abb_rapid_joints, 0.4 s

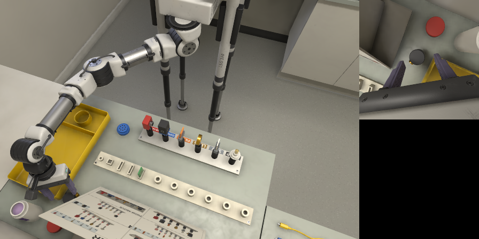R joints 46 90 -79 52 -87 83 -29, 932 -186 82, 25 19 -95, 58 -81 -1, 65. Torso joints 651. Base. Camera 962 267 903, -47 -19 -86, -36 93 -1
MoveAbsJ [45.6,90.4,-78.7,52.4,-87.4,83.1,-28.9], vmax, fine, tool0;
g_MoveTo 65.1;
Set_torso [650.9];
Set_base [0.0,0.0,0.0];

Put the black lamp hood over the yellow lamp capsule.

MoveAbsJ [45.5,89.5,-79.0,52.5,-88.0,81.7,-29.0], vmax, fine, tool0;
Set_base [-0.1,0.0,0.0];
